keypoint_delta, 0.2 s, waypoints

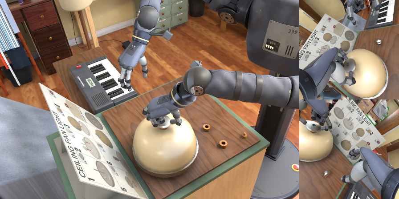R -103 593 751, 0 100 0, -69 0 -73, 70, tips 15 4 124, 24 89 126, 6 89 125, -10 40 66, -21 39 59. L -16 622 565, 0 100 0, 96 0 -27, 28, tips 16 -18 107, 16 -77 108, 6 -45 63, -10 -42 56, -22 -42 51. Camera 778, -6 67 74, 100 9 0

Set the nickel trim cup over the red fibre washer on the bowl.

R500500500503500503497500497t500500500i500499500m500500500r500500500l499500500 L501503500485500504514500496t500490497i501512496m500500500r500500500l500500500
